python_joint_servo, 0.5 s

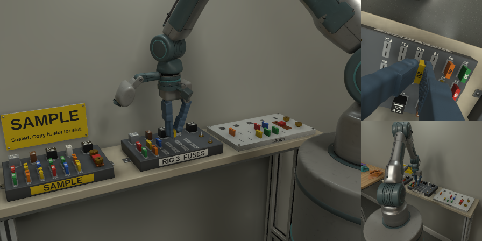R joints -15 40 104 -1 36 27, 556 138 74, 0 -1 -100, 19 98 -1, 7. Torso joints 264. Base. Camera -322 745 489, 76 -56 -34, -59 -80 -2
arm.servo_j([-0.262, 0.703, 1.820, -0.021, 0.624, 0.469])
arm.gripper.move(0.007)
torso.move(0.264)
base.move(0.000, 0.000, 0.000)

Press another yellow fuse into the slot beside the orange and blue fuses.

arm.servo_j([-0.305, 0.774, 1.774, -0.007, 0.594, 0.501])
arm.gripper.move(0.000)
